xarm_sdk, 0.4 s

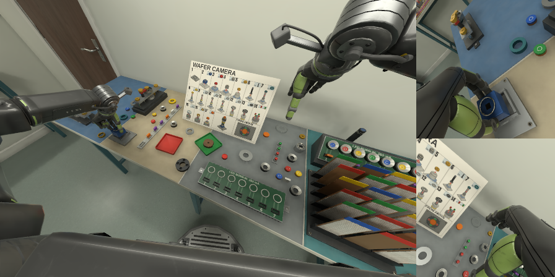R 452 -195 306, 0 0 -100, 94 -33 0, 96, tips 15 -12 123, 21 106 124, 4 106 125, -13 107 122, -28 104 102. L 512 491 61, -10 -5 -99, -33 -94 8, 39, tips 15 -19 125, 24 -73 126, 6 -73 125, -10 -42 56, -22 -42 51. Base. Head 6 50. Camera 100 9 547, 63 6 -77, 10 -99 0
right.set_servo_cartesian([451.9, -195.1, 305.6, -179.8, 0.1, 70.7])
right.set_gripper_position(850)
right.move_thumb(15.0, -12.1, 123.1)
right.move_index(21.1, 105.7, 124.2)
right.move_middle(3.9, 106.4, 125.3)
right.move_ring(-12.5, 106.7, 121.6)
right.move_little(-28.2, 104.4, 102.2)
left.set_servo_cartesian([511.8, 491.4, 61.5, 175.6, 4.5, -19.8])
left.set_gripper_position(345)
left.move_thumb(14.9, -18.9, 124.6)
left.move_index(24.0, -72.7, 125.5)
left.move_middle(6.0, -73.0, 125.4)
left.move_ring(-9.9, -42.2, 56.0)
left.move_little(-21.7, -41.6, 50.7)
base.move(0.0, 0.0, 0.0)
head.move(5.8, 50.4)

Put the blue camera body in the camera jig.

right.set_servo_cartesian([450.7, -194.9, 306.0, -179.8, 0.1, 70.7])
right.move_thumb(14.9, -12.0, 123.1)
right.move_index(21.1, 105.6, 124.3)
right.move_middle(3.9, 106.3, 125.3)
right.move_ring(-12.6, 106.7, 121.6)
right.move_little(-28.2, 104.3, 102.2)
left.set_servo_cartesian([515.4, 494.5, 55.4, 175.5, 4.5, -19.8])
left.set_gripper_position(214)
left.move_thumb(16.1, -36.8, 121.3)
left.move_index(22.5, -64.3, 124.2)
left.move_middle(5.6, -64.3, 123.0)
left.move_ring(-10.0, -42.4, 55.7)
left.move_little(-21.2, -41.1, 51.5)
base.move(0.2, 0.1, 0.0)
